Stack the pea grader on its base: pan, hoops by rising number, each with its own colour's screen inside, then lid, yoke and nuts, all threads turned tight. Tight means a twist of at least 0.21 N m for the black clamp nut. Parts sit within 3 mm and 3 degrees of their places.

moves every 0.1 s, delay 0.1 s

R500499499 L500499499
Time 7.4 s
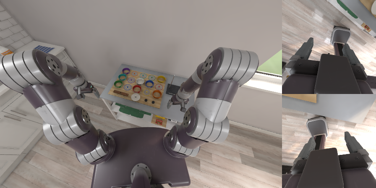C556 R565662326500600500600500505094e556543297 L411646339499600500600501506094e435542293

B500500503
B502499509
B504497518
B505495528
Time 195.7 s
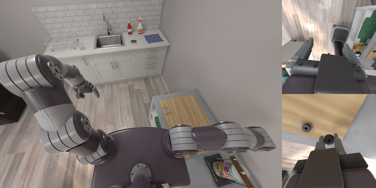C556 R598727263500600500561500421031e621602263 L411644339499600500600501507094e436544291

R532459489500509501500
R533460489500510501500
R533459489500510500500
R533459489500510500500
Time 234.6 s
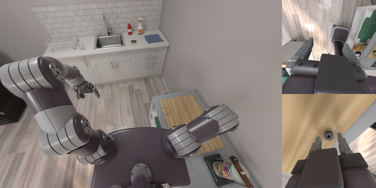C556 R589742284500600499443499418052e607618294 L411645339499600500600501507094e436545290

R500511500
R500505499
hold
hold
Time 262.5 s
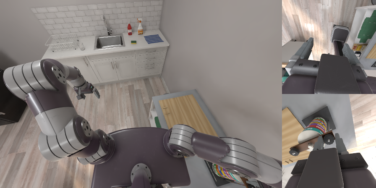C556 R663693210500600500505500400039e615592233 L411646339499600500600501507094e436547290

R499499501500446500500
R499499500500445500500
R499499500500445500500
R499499501500445499500
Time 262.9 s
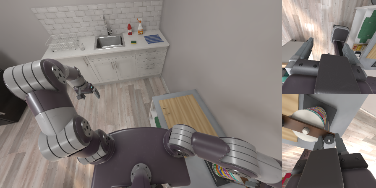C556 R663693210500600500576500435039e615592233 L411646339499600500600501507094e436547290

R499499501500446499500
R499498500499446500500
R499499500499457500500
R499499500500479500500
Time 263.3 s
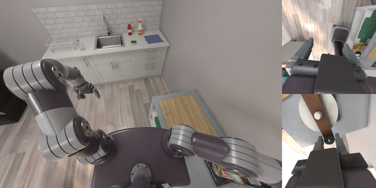C556 R663693210500600500599500511039e615592233 L411646339499600500600501507094e436547290

hold
hold
hold
R499499501500500499461
hold
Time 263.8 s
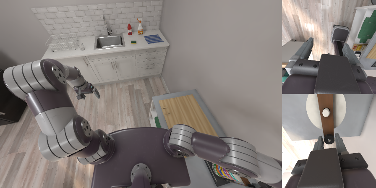C556 R663693210500600500596500529039e615592233 L411646339499600500600501507094e436547290

hold
hold
R498499500500513500500
R498499500500534500500
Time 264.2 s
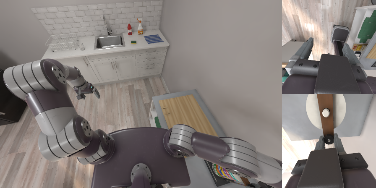C556 R663693210500600500596500529031e615592233 L411646339499600500600501507094e436547290

R498499500500549500500
R498499501500554500500
R498498501500555500500
R499498501501555500500
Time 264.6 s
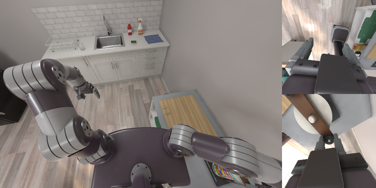C556 R663693210500600500591500458031e614592233 L411646339499600500600501507094e436547290

R499498500501555500500
R499498500501554500500
R499498500500555500500
R499498500501555500500
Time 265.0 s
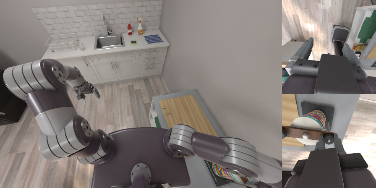C556 R663693210500600500532500405031e615592233 L411647339499600500600501507094e436547290

R499498500501554500500
R499498500501555500500
R499498500501555500500
R499498500501554500500
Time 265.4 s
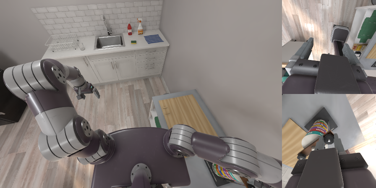C556 R663693210500600500462500408031e614592233 L411646339499600500600501507094e436547290

R499498500500554500500
R499498500500554500500
R499498500500555499500
R499498500500555500500
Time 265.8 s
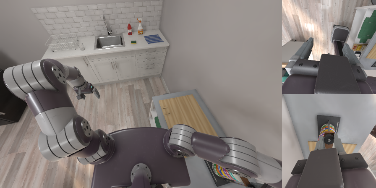C556 R663693210500600500407500464031e615593233 L411646339499600500600501507094e436547290

R498498500500555500500
R498498500500555500500
R498498500500555500500
R498498500500554500500
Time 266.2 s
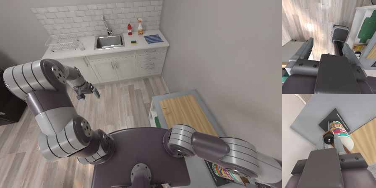C556 R663693210500600500410500543031e614593233 L411646339499600500600501507094e435547290

R498498500500542500510
R498498500500521500508
hold
hold
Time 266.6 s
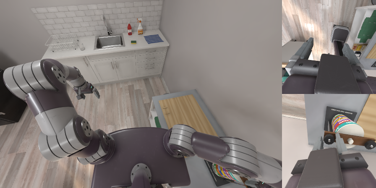C556 R663693210500600500449500586039e614592233 L411647339499600500600501507094e436547290

R499499500500488500500
R500499501500466500500
R499499501500451500500
R499499501500446499500
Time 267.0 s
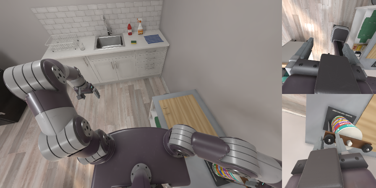C556 R663693210500600500431500572039e615593233 L411647339499600500600501507094e436547290

R498499500500445499500
R498499500500445500500
R499499500500446500500
R499499500500446500500
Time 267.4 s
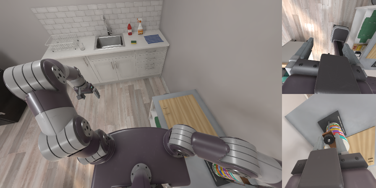C556 R663693210500600500400500500039e615592233 L411647339499600500600501507094e436547290

R499499500499445500500
R499499501499445500500
R499498501500445500500
R498498500500446500500
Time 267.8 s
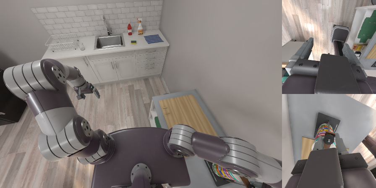C556 R663693210500600500431500427039e615593233 L411646339499600500600501507094e436547290

R498499500500446500500
R499499500500445500500
R499499501500446500500
R499499501499445500500
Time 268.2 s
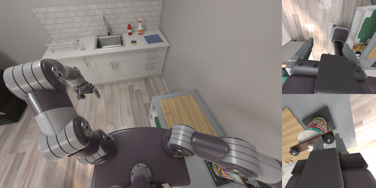C556 R663693210500600500505500400039e615593233 L411647339499600500600501507094e436547290

R499499501499445499500
R499499500500446499500
R499499500500446500500
R499499500500445500500
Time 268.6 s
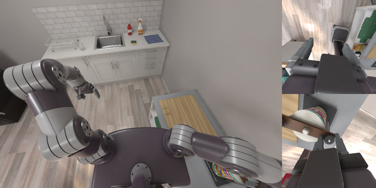C556 R663693210500600500576500435039e614593233 L411647339499600500600501507094e436547290

R499498500500445500500
R499498500499446500500
R499499501499458499500
R498499501500479500500
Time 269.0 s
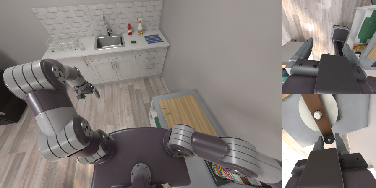C556 R663693210500600500598500518039e614593233 L411646339499600500600501507094e436547290

R498499500500494500500
R499499500
hold
R499498500500501500461
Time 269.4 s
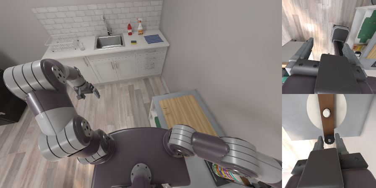C556 R663693210500600500596500529039e614593233 L411646339499600500600501507094e436547290

hold
hold
hold
R498499500500512500500
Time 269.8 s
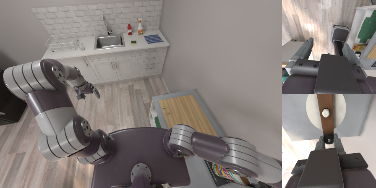C556 R663693210500600500596500529030e614593233 L411646339499600500600501506094e436547290

R498499500500534500500
R498499500500549500500
R498499500500554500500
R498499500500555500500
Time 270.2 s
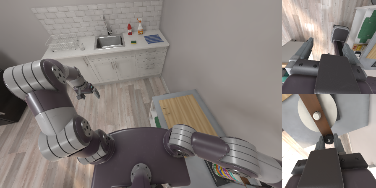C556 R663693210500600500599500487030e614593233 L411647339499600500600501507094e436547290

R499499500500555500500
R499498500500555500500
R499498500500555500500
R499498500500555500500
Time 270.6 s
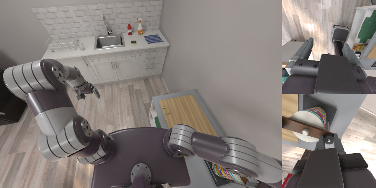C556 R663693210500600500559500419030e614593233 L411647339499600500600501507094e436547290

R499498500500555500500
R499498500500555500500
R499498500500554499500
R499498500500555499500
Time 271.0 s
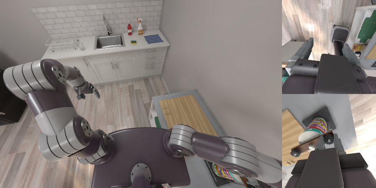C556 R663693210500600500482500402030e614593233 L411646339499600500600501507094e436547290

R499498500501555500500
R499498500501554500500
R498498500500554499500
R498498500500555499500
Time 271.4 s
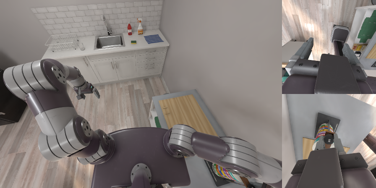C556 R663693210500600500416500446030e614593233 L411647339499600500600501507094e436547290

R498498500500555500500
R498498500501554500500
R498498500501555499500
R498498500500555500500
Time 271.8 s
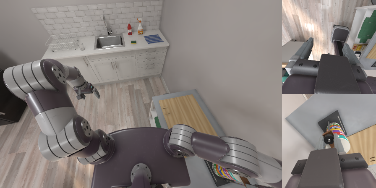C556 R663693210500600500403500523030e614593233 L411646339499600500600501507094e435547290

R498498500500555500500
R498498500500542500510
R498498500500521500509
hold
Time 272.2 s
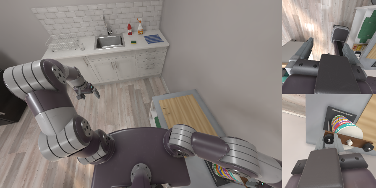C556 R663693210500600500445500583040e614593233 L411646339499600500600501507094e435547290

hold
R500499501500487500500
R500499501500466500500
R499499500500451500500
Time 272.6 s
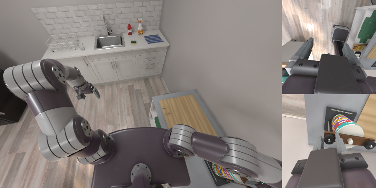C556 R663693210500600500443500583039e615593233 L411647339499600500600501507094e436547290

R498499500500447500500
R498499500500446500500
R499499501500446499500
R499499501500446499500
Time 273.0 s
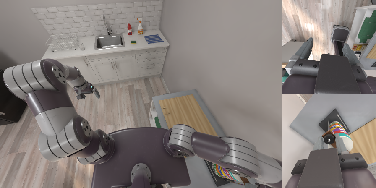C556 R663693210500600500402500521039e614593233 L411646339499600500600501507094e436547290

R499499500499446500500
R499499500499446500500
R499499501500446500500
R499498501500446500500
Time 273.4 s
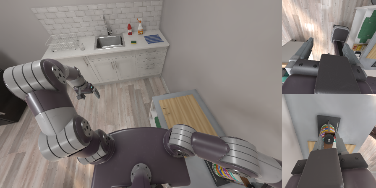C556 R663693210500600500417500444039e614593233 L411646339499600500600501507094e436547290

R498498500500446500500
R498499500500446500500
R499499500500446500500
R499499500499447500500
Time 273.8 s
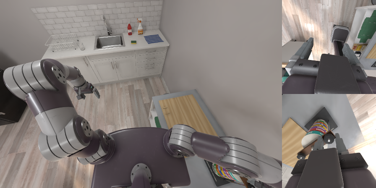C556 R663693210500600500483500401039e614593233 L411647339499600500600501507094e436547290

R499499501499446500500
R499499501500446500500
R499499500500446500500
R498499500500458499500
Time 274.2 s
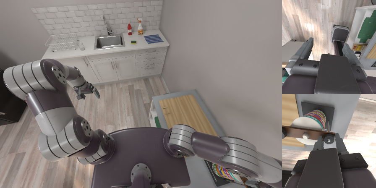C556 R663693210500600500559500419039e614593233 L411646339499600500600501507094e436547290

R498499501500480499500
R499498500500495500500
hold
hold
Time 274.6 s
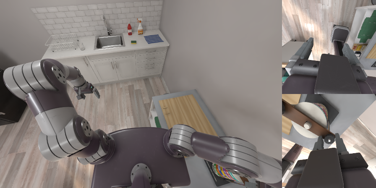C556 R663693210500600500585500447039e614593233 L411647339499600500600501507094e436547290

R499499501500500500461
hold
hold
hold
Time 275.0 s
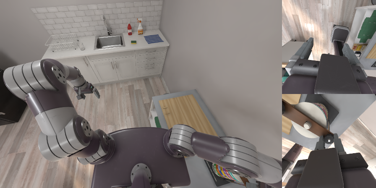C556 R663693210500600500585500447031e614593233 L411646339499600500600501507094e436547290

R499499500500511500500
R499499500500531500500
R499499500500545500500
R499499500500550500500
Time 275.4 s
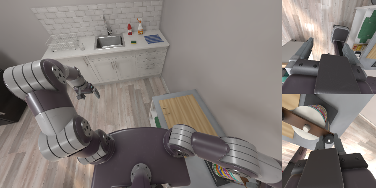C556 R663693210500600500572500431031e614593233 L411647339499600500600501507094e436547290

R499499500500550500500
R499499500500550500500
R499499500500551500500
R499499500500551500500
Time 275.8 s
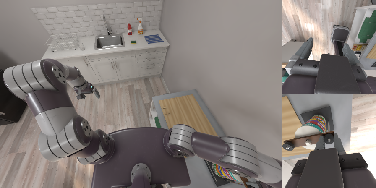C556 R663693210500600500507500400031e614593233 L411647339499600500600501507094e436547290

R499499500500551500500
R499499500500551500500
R499499500500551500500
R498499500500550500500
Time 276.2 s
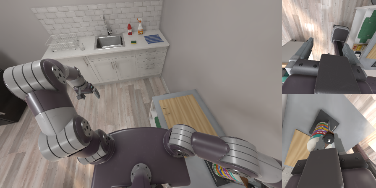C556 R663693210500600500438500422031e614593233 L411647339499600500600501507094e436547290

R498499500500550500500
R498499500500551499500
R499499500500552499500
R498499500501551500500
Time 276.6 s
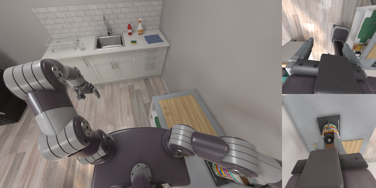C556 R663693210500600500401500484032e614593233 L411647339499600500600501507094e436547290

R498499500501540500500
R498499500500521500500
hold
hold
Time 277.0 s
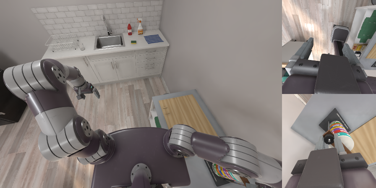C556 R663693210500600500407500537031e614593233 L411646339499600500600501507094e436547291

R499499501500517500500
R499499501500531500500
R499499501500523500500
R499499500500508500500
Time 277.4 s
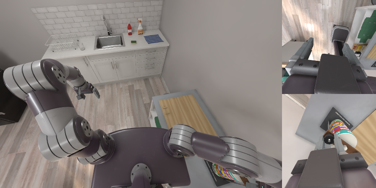C556 R663693210500600500418500557031e614593233 L411647339499600500600501507094e436547290

hold
hold
R499499500500501500516
hold
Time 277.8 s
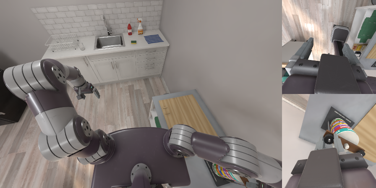C556 R663693210500600500422500562030e614593233 L411647339499600500600501507094e436547290

hold
hold
R498494501
R498486501
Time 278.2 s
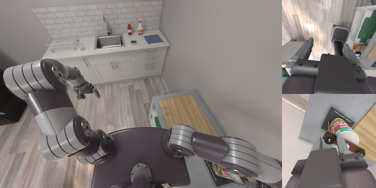C556 R663693210500600500422500563046e614593233 L411646339499600500600501507094e436547290

R498482505
R497484513
R495490522500495500500
R494495528500487500500
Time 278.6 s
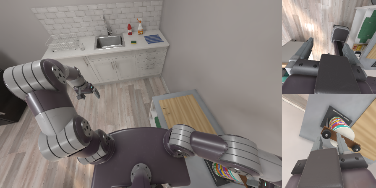C556 R662687213500600500422500562046e613588235 L411646339499600500600501507094e436547291

R493498530500483500500
R493498530500481500500
R493498530500480500500
R493499529500480500500
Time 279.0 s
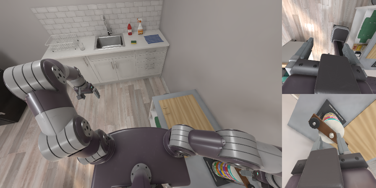C556 R660686226500600499409500540046e613582242 L411647339499600500600501507094e436547290

R493499529501481500500
R493499529501481500500
R493502527500482500500
R494507523500485500500
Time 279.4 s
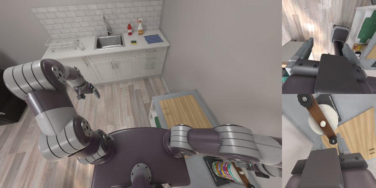C556 R657687238500600500401500512046e612578249 L411647339499600500600501507094e436547290

R496512516501489500500
R498516508501494500500
R499513502500494500500
R499506499500488500500
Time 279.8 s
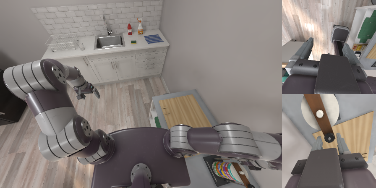C556 R656692244500600500400500498046e614581252 L411647339499600500600501507094e436547290

R499500499500482500500
R499498500500481500500
R499498500500480500500
R499499500500480500500
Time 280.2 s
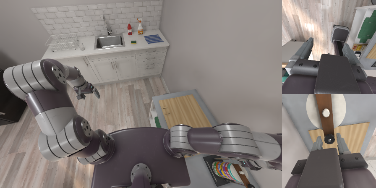C556 R656693244500600500404500472046e614582253 L411647339499600500600501507094e436547290

R499499500500481500500
R499499500500481500500
R499499500500481500500
R499499500500480499500
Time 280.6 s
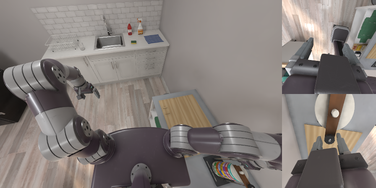C556 R656693244500600500416500445046e614582253 L411647339499600500600501507094e436547290

R499499500500480499500
R498499500500481500500
R498499500500481500500
R499499500500480500500
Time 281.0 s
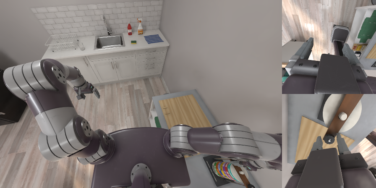C556 R656693244500600500436500423046e614582253 L411647339499600500600501507094e436547290

R499499499500480500500
R499499499500481500500
R499499500500481500500
R499499500499480500500
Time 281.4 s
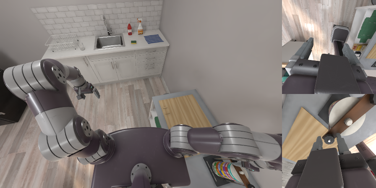C556 R656693244500600500461500408046e614582252 L411647339499600500600501507094e436547290

R499499500499480500500
R499499500500481500500
R499499500500485500500
hold
